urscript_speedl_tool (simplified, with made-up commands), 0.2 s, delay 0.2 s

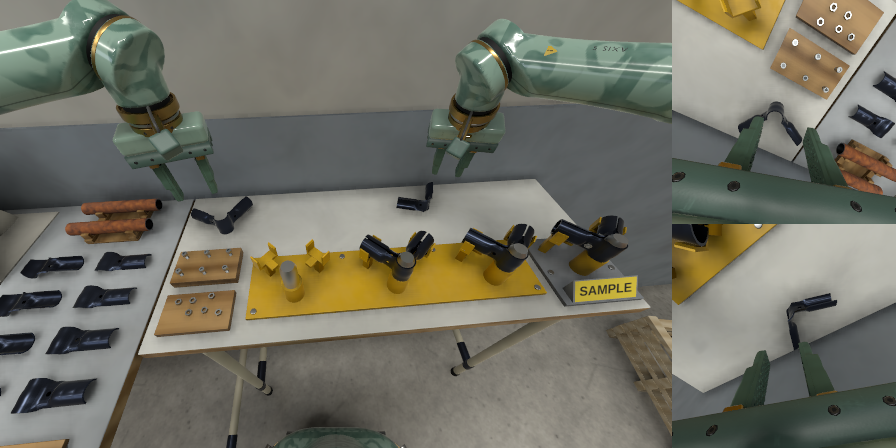R 228 326 422, 10 98 19, -97 5 25, 34. L -245 302 334, 0 100 0, -94 0 -35, 46. Base. Head 0 50. Camera 452, 0 77 64, 100 0 0

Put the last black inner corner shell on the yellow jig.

right: speedl(in_tool([-0.009, 0.011, 0.035, 0.00, 0.00, 0.00]), a=5)
right: rq_move(176)
left: speedl(in_tool([-0.017, -0.006, 0.038, 0.00, 0.00, 0.00]), a=5)
left: rq_move(148)
set_base([0.000, 0.000, 0.00])
set_head([0.00, 0.00])
